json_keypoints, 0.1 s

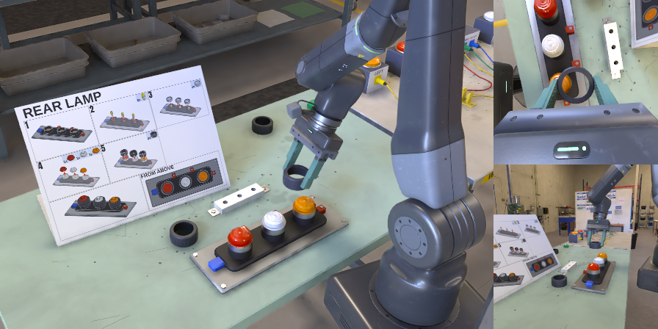R 385 88 980, -5 40 -91, 99 14 1, 59. Base. Camera -429 561 1700, 74 -32 -60, -38 -92 2
{"arm": {"points": [390.9, 39.3, 1089.5, 345.3, 82.1, 979.7, 424.0, 93.4, 980.2]}, "base": [0.0, 0.0, 0.000]}

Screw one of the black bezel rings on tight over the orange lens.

{"arm": {"points": [358.4, 33.8, 1079.4, 315.2, 76.9, 969.7, 388.0, 87.5, 969.9]}}
